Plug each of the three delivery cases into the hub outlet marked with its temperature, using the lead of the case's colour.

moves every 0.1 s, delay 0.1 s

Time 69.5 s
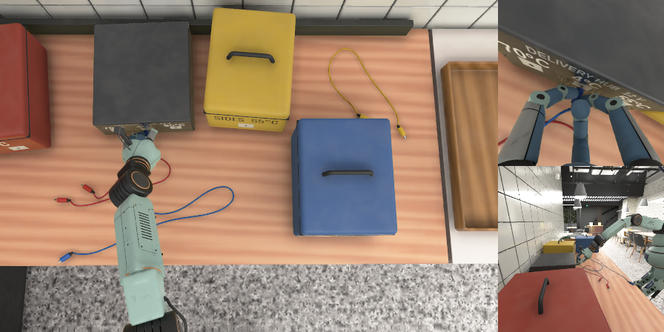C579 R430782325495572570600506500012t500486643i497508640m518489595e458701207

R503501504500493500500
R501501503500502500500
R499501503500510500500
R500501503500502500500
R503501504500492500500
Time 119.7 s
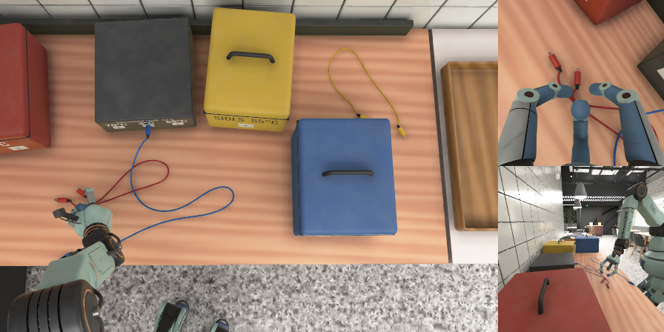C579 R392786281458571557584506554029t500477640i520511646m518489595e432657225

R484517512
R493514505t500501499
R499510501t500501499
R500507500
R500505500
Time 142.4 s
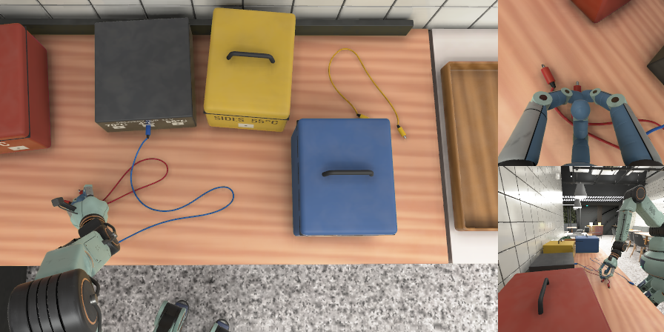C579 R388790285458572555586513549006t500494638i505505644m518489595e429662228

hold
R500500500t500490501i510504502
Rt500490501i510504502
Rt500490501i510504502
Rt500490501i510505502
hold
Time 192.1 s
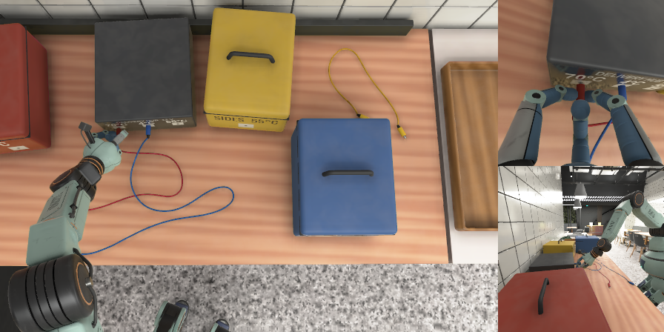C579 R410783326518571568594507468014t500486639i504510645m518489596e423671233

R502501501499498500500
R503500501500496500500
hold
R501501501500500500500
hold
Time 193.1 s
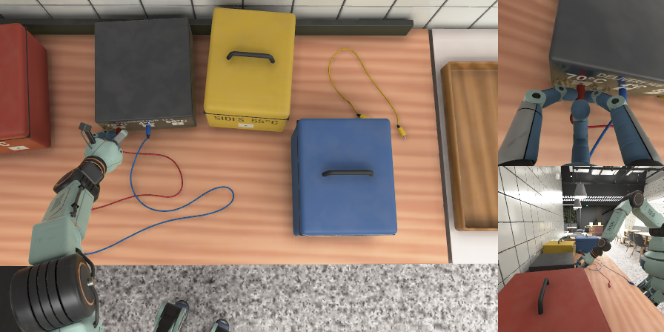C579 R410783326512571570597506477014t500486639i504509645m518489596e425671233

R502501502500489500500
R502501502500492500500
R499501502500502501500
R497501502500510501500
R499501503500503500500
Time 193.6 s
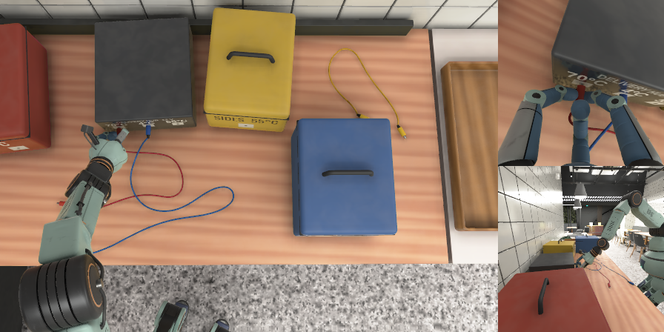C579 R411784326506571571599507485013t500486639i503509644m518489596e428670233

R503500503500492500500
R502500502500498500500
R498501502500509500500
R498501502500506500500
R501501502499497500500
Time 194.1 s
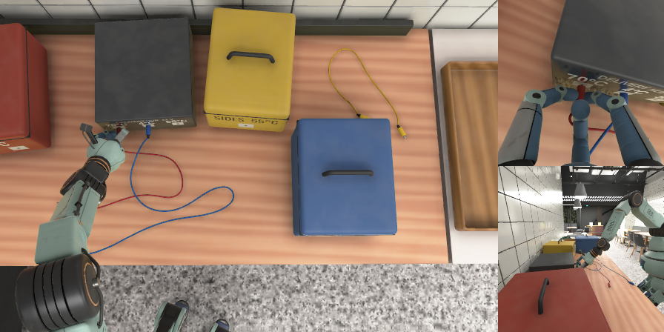C579 R410784327509571570598507481013t500487638i502510644m518489596e426670233

hold
hold
hold
R501500502500496500500
R502500502500492500500
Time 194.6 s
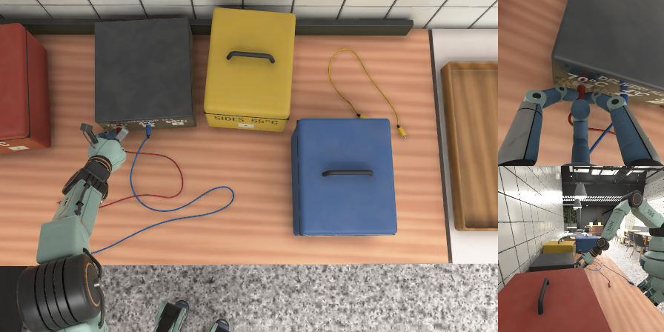C579 R410784327506571570599507485013t500487639i502510644m518489596e427670233

R502500502500491500500
R502501501500491500500
R502501502500490500500
R501501503500492500500
R499501503500502500500
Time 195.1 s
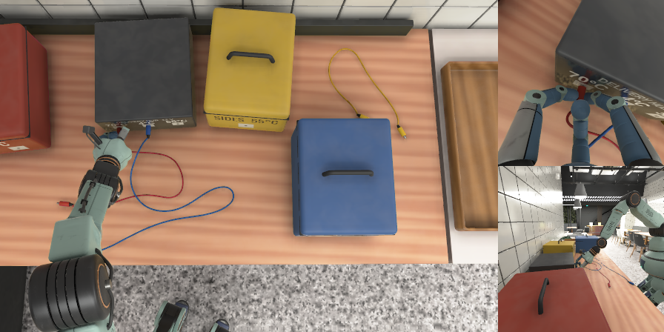C579 R411784327494571570600506502013t500487639i501510644m518489596e432669234

R497501503500510500500
R499501503500502500500
R502501503500492500500
R501501503500499500500
R498501503500509500500
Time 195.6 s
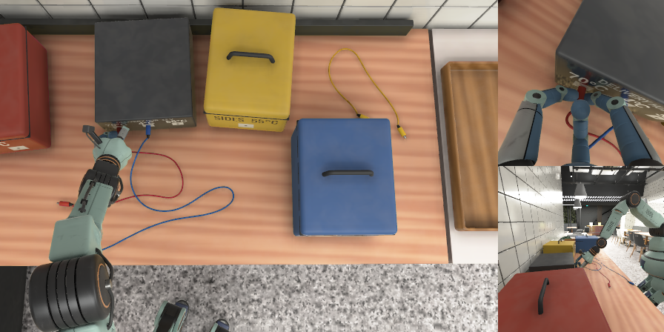C579 R411783327494571570600506502013t500487638i501510643m518489596e432669234

R499501503500502500500
R502501503500490500500
R503501502500494500500
R500501502500503500500
hold
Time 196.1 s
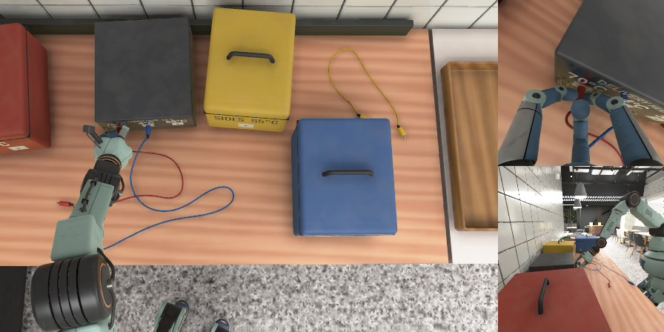C579 R411783328494571570600506502013t500487638i501509643m518489596e432669234

R500501502500502500500
hold
hold
R501501502500497500500
R501501503500496500500
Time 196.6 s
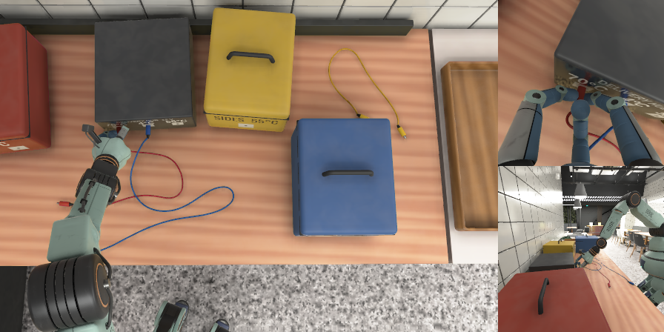C579 R411783328496571571600506499013t500487638i500510643m518489596e431670234

R500501503500502500500
R499501502500508500500
R499501502500504500500
R501501503500498500500
hold
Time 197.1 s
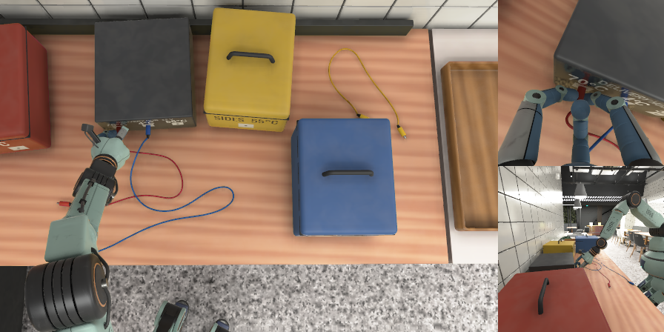C579 R410783328498571571600506497013t500487638i500510643m518489596e430670234

R501501502
hold
hold
R501501499
R501501497
R500501497499500500500
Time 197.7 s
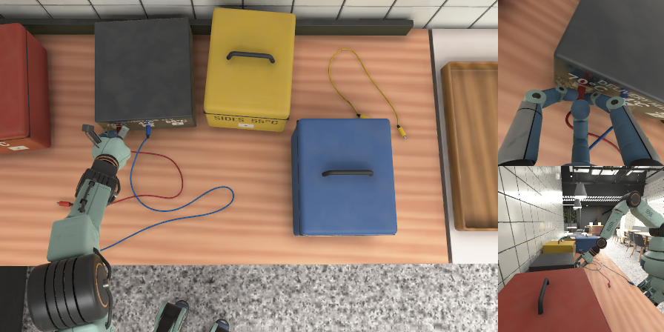C579 R411783328497571571600506499013t500487638i501510644m518489596e431669234

hold
R500501498
hold
Rt500492500i506504502
Rt500493500i509500502
Rt500493500i511497502
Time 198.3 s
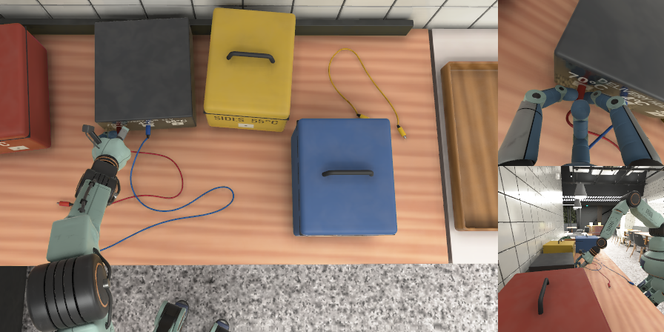C579 R411784327497571570600506498014t500485639i503510645m518489596e431669234

R500500500t500493500i510496502
Rt500494500i504496501
Ri499497500
Ri495498500
Ri493499499
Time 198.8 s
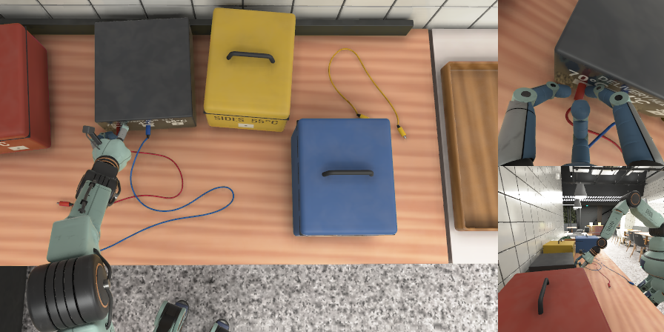C579 R411784327497571570600506498025t500474639i513508647m518489596e431669234

Rt500501500i492500498
Ri491500497
hold
Ri498499497
Ri504498499
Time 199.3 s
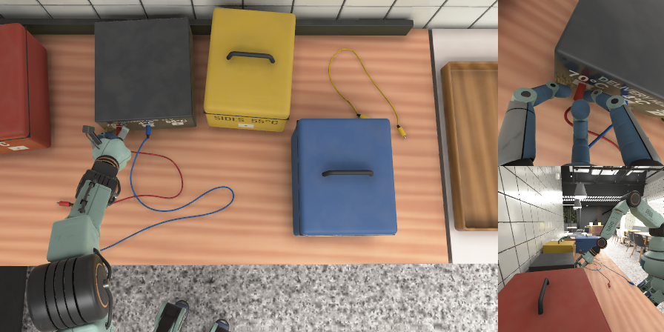C579 R411784327497571570600506498021t500475639i504509646m518489596e431669234

R499499498500499500500i508496500
R496492487496494497500i511496502
R493486475492488494500i512497503
R487488470490483494500i509497502
R483495472490481495500i500500501
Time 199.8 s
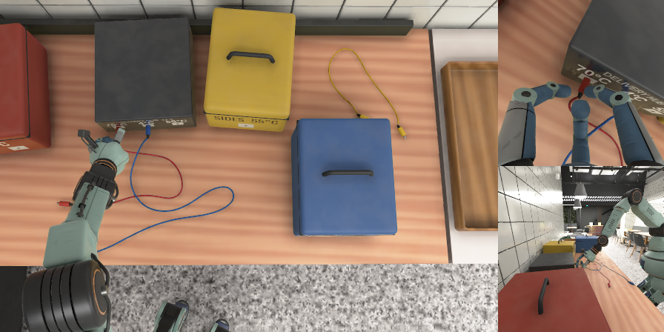C579 R409781321494575566600502507024t500475639i514506646m518489596e431664230

R483498476491481496500t500501500i495501500
R485499481493484498500i493501499
R488500483494486500500i495500499
R488501484495486501500
R486501481496482502500
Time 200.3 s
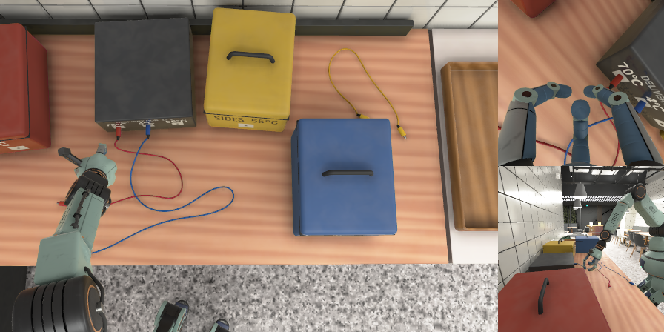C579 R401780308480584550593499538023t500476639i511507647m518489596e432658226

R481502475497476504500
R477502471499473506500
R477503470501472508500
R477505470503472510500
R477508470505473511500
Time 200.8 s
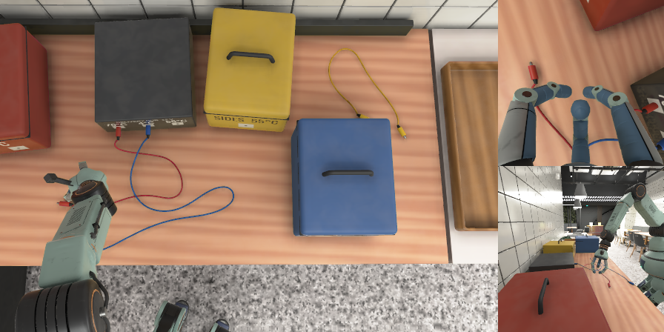C579 R389780294456583533568507573022t500476639i510506647m518489596e434657225

R478512474505476510500
R481518481505482509500
R488517489503489507500
R495509495501495503500
hold
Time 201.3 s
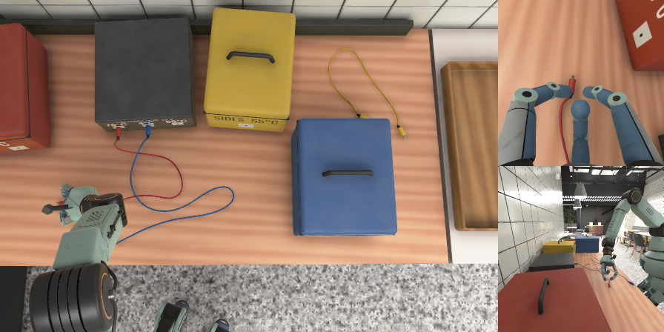C579 R378787282433572519535508593022t500476639i510506647m518489596e435665231

hold
hold
Rt500488503i493496498
Rt500481506
Rt500481506
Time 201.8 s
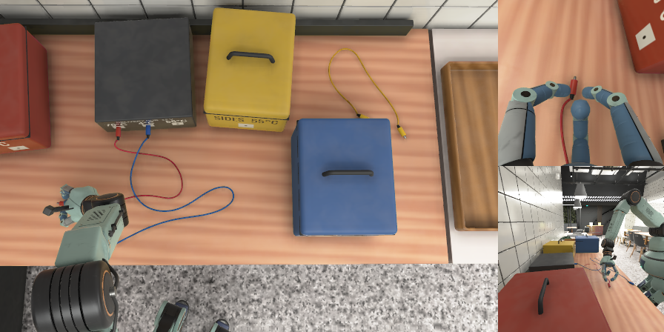C579 R378787282433572518534508594024t500470641i508505646m518489596e434665232

Rt500480504
Rt500483501
Rt500485500
hold
hold
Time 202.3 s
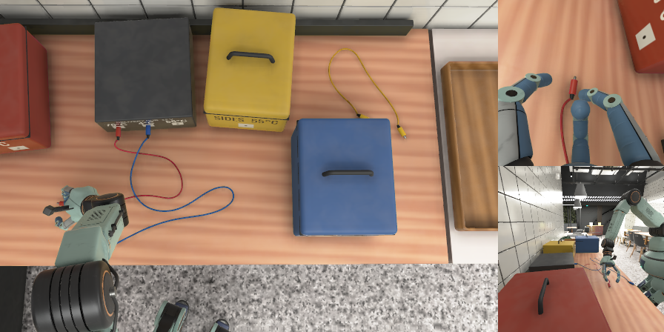C579 R378787282433572518534508594039t500442645i504502645m518489596e434665232

hold
Rt500501499
Rt500501499
hold
Rt500503499i499499498
Rt500513501
Rt500513501
Rt500511501
Rt500506499
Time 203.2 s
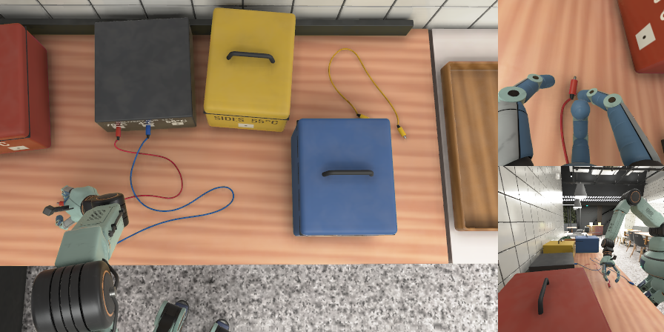C579 R378787282433572518534508594032t500450645i502501643m518489596e434665232

hold
Rt500503499
Rt500503499
Rt500503499
Rt500503499
Rt500503499
Rt500503498
hold
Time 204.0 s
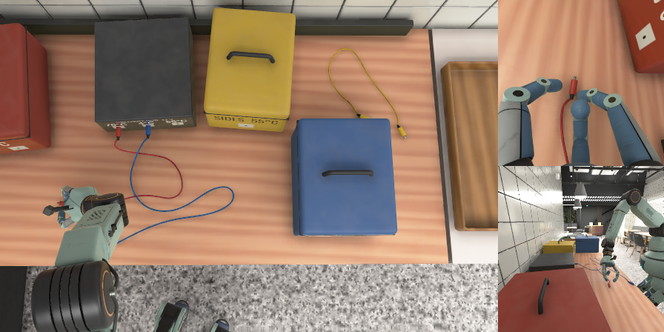C579 R378787282433572518534508594025t500461643i502501643m518489596e434665232

R499501500500499500500t500503498
R497503502502496501500t500503498
R495505504503493501500
R494506505503491501500t500502499
R493507504503491501500
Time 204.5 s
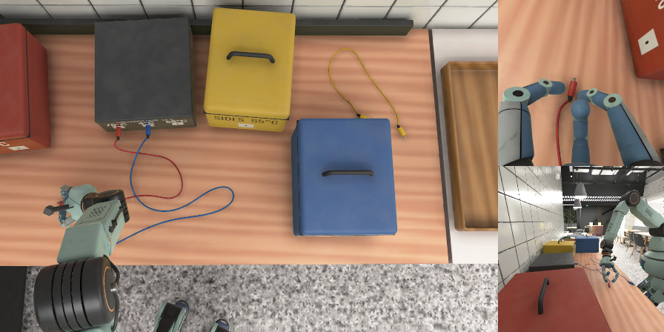C579 R377789283431571515527506596023t500465640i502501643m518489596e434667233

R496508502502495501500
R498509501
R500507500
R500505499
R500503499
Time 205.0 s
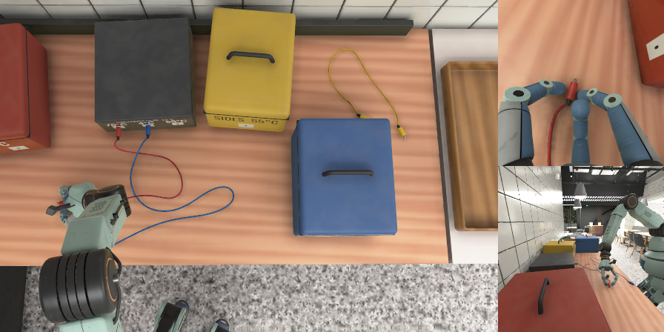C579 R375793283429569512520504598022t500466640i502501643m518489596e433672236

hold
hold
R499500499503500500500
R499501497505500499500
R500501497504500499500
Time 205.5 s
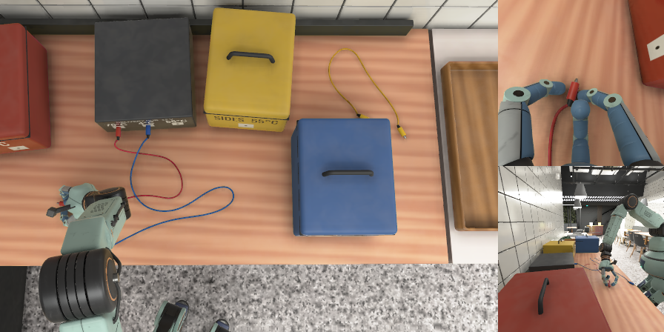C579 R375793283429569514520501598022t500466640i502501643m518489596e433673236

hold
hold
Rt500501498
Rt500500498
Rt500507498
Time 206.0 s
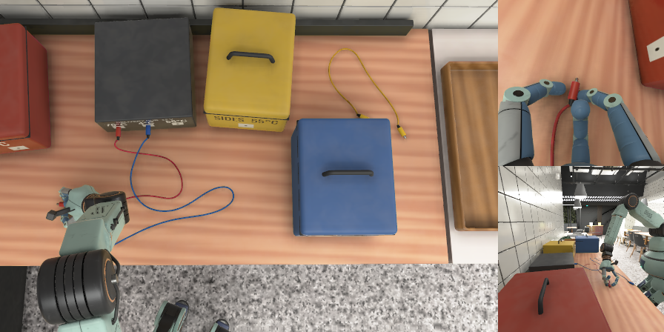C579 R375794282430569516520498598022t500466639i502501643m518489596e433672236

Rt500510500
Rt500509501
Rt500509501
Rt500510499
Rt500512497i499499500
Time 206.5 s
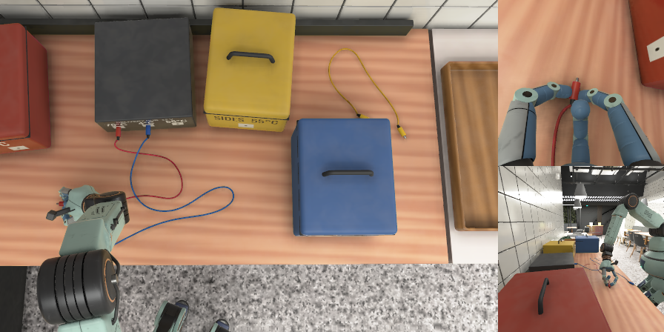C579 R375794282430569516520498598015t500477639i503502643m518489596e433672236

Rt500514495
Rt500514494i498493498
Rt500514494i497489497
Rt500513494i495488495
Ri494487494
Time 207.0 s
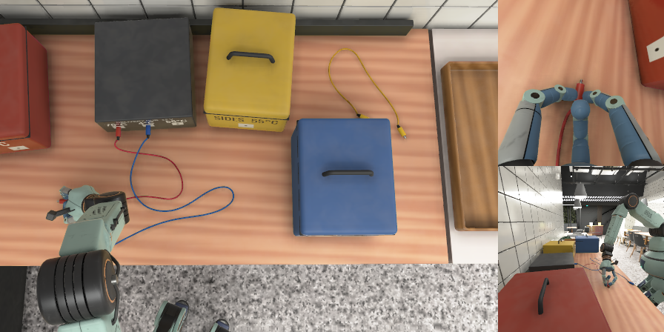C579 R375793282430569516520498598013t500486638i502508645m518489596e433672236

R500501501
hold
R500501501502500500500
R500502500505500500500
R500503500506500499500
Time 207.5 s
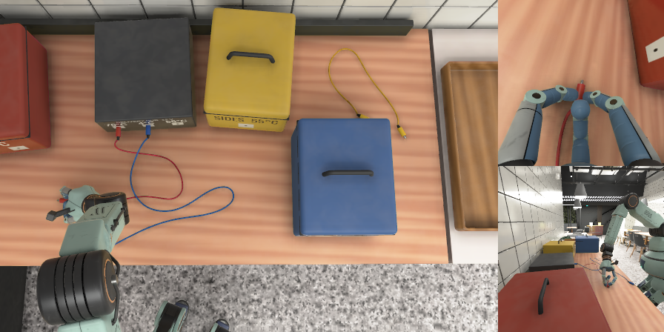C579 R375793282429569517520496598013t500487639i502509645m518489596e433672236

R500503500504500499500
hold
R500503501
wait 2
R500502501
R500501501
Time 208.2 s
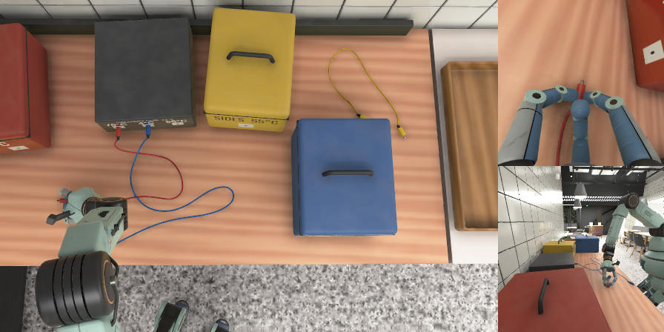C579 R375793282430568521520491598013t500487638i502509645m518489596e433671235

R500500501
R500499501
hold
hold
hold
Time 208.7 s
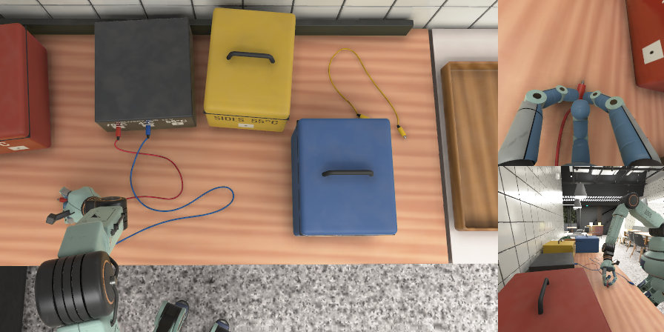C579 R375793282430568521520491598012t500488638i501509645m518489596e433671235

R500498500
R500495500
R500493500
R500492500
R500491500
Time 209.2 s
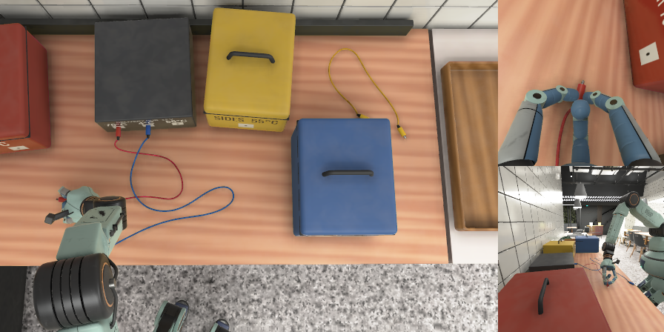C579 R375791282430568521520491598012t500488638i501509645m518489596e433670234

R500490500
hold
hold
R499500500
hold
